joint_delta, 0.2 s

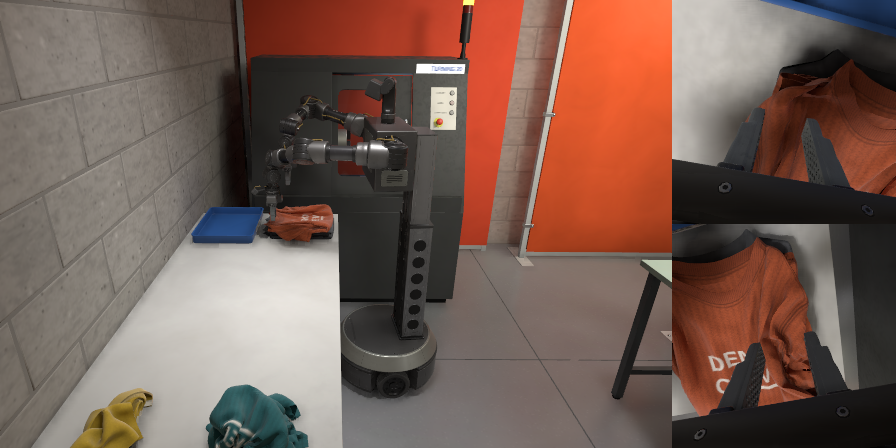R joints 109 33 -116 108 -71 10 -12, 510 -253 223, 0 0 -100, -9 -100 0, 38. L joints 92 -14 -119 53 -66 19 -25, 583 -28 117, 0 0 -100, -9 -100 0, 36. Torso joints 797. Base. Camera 477 2023 934, -9 -92 -39, -100 9 1

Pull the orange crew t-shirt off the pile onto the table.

R500500500500500500500500 L472483477455517504484499 B500500500
